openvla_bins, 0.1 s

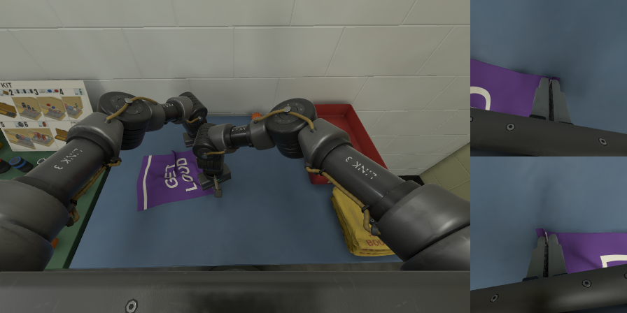R -74 128 764, 0 58 81, -89 37 -27, 3. L -159 -38 880, -5 42 91, 96 -22 16, 2. Base. Head 0 54. Camera 1509, 0 -58 -81

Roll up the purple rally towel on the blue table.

129 125 124 131 127 127 4 127 126 124 128 128 125 3 128 128 128 128 128
